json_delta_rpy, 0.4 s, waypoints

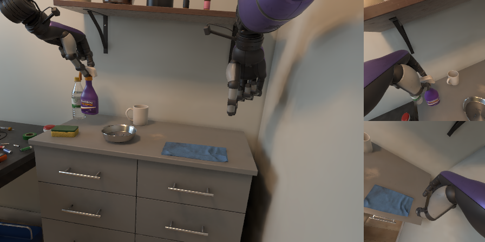R 855 207 353, -17 -10 -98, 82 54 -20, 36, tips 26 39 218, 26 126 220, 11 76 129, -17 70 116, -37 68 104. L 484 758 433, 43 -6 -90, -69 -66 -29, 6, tips 25 -57 217, 28 -102 219, 12 -77 112, -17 -72 99, -38 -72 90. Camera 152 -371 553, 60 75 -29, 79 -60 8

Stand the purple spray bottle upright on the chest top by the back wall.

{"right": {"position": {"x": 0.8, "y": 0.5, "z": -0.3}, "rotation": {"roll": -0.2, "pitch": -0.1, "yaw": -0.2}, "grip": 0.22, "thumb": {"thumb_x": 0.0, "thumb_y": -0.7, "thumb_z": -0.2}, "index": {"index_x": -0.3, "index_y": 0.1, "index_z": -0.1}, "middle": {"middle_x": -0.1, "middle_y": 0.1, "middle_z": 0.3}, "ring": {"ring_x": -0.1, "ring_y": 0.0, "ring_z": -0.2}, "little": {"little_x": 0.0, "little_y": 0.3, "little_z": -0.6}}, "left": {"position": {"x": 51.4, "y": -64.1, "z": 20.0}, "rotation": {"roll": 0.0, "pitch": 0.0, "yaw": -0.6}, "grip": 0.00, "thumb": {"thumb_x": 5.2, "thumb_y": -25.9, "thumb_z": -8.0}, "index": {"index_x": 3.5, "index_y": 21.9, "index_z": -7.9}, "middle": {"middle_x": 0.0, "middle_y": -1.4, "middle_z": -2.3}, "ring": {"ring_x": 0.1, "ring_y": -2.3, "ring_z": -1.7}, "little": {"little_x": 0.2, "little_y": -1.8, "little_z": -0.6}}}
